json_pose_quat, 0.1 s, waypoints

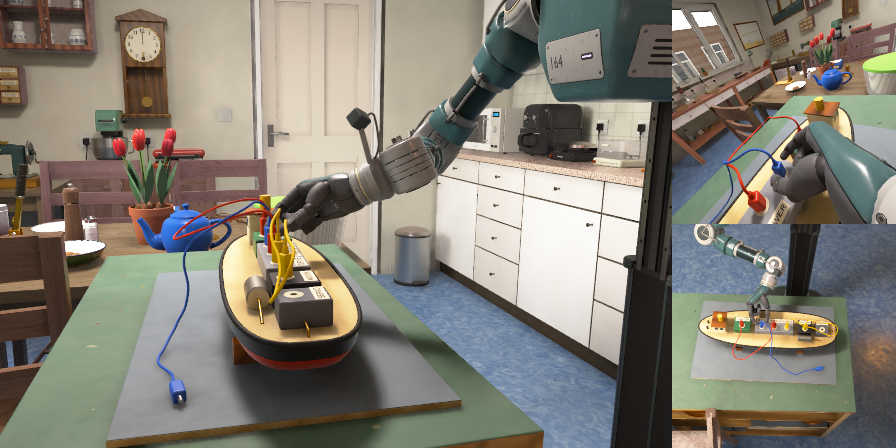R 494 -117 968, 75 33 -57, 42 -91 3, 13, tips 15 27 125, 15 67 125, 6 43 74, -10 40 66, -22 39 59. Camera 496 734 1136, -11 -98 -19, -99 11 0
{"arm": {"position": [0.494, -0.117, 0.968], "rotation": [0.088, -0.864, -0.194, -0.456], "gripper": 0.013, "thumb": [0.015, 0.027, 0.125], "index": [0.015, 0.067, 0.125], "middle": [0.006, 0.043, 0.074], "ring": [-0.010, 0.040, 0.066], "little": [-0.022, 0.039, 0.059]}}

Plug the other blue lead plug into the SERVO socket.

{"arm": {"position": [0.474, -0.117, 1.009], "rotation": [0.090, -0.861, -0.241, -0.439], "middle": [0.006, 0.043, 0.073], "ring": [-0.010, 0.040, 0.065], "little": [-0.021, 0.039, 0.059]}}
